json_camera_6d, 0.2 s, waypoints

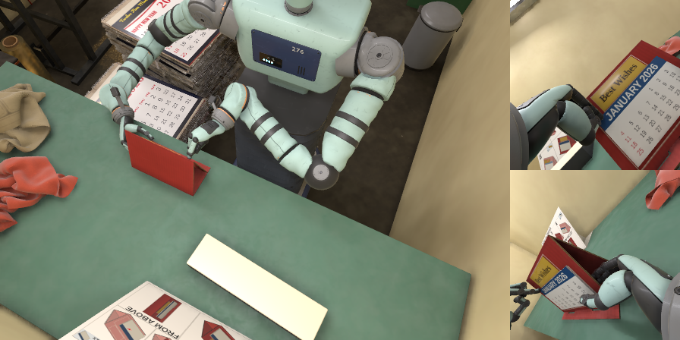R -315 -76 982, 91 37 -18, -40 91 -13, 27, tips 13 20 105, 18 59 106, 3 59 105. L -171 -37 900, -43 77 47, 48 -25 84, 0, tips 18 -37 67, 14 -42 105, 5 -37 62. Base. Camera 904, 2 -44 -90
{"right": {"position": [-0.315, -0.076, 0.982], "rotation": [-0.112, -0.192, -0.975, -0.395, 0.909, -0.133], "gripper": 0.027, "thumb": [0.013, 0.020, 0.105], "index": [0.018, 0.059, 0.106], "middle": [0.003, 0.059, 0.105]}, "left": {"position": [-0.171, -0.037, 0.900], "rotation": [-0.766, -0.587, 0.262, 0.477, -0.246, 0.844], "gripper": 0.000, "thumb": [0.018, -0.037, 0.067], "index": [0.014, -0.042, 0.105], "middle": [0.005, -0.037, 0.062]}, "base": [0.000, 0.000, 0.000]}

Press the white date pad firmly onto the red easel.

{"right": {"position": [-0.324, -0.082, 0.982], "rotation": [-0.084, -0.196, -0.977, -0.420, 0.896, -0.144], "gripper": 0.026, "thumb": [0.013, 0.019, 0.105], "index": [0.018, 0.059, 0.106], "middle": [0.003, 0.059, 0.105]}, "left": {"position": [-0.172, -0.034, 0.903], "rotation": [-0.766, -0.586, 0.265, 0.484, -0.254, 0.838], "gripper": 0.000, "thumb": [0.018, -0.037, 0.068], "index": [0.013, -0.043, 0.104], "middle": [0.005, -0.037, 0.062]}, "base": [0.000, 0.000, 0.000]}
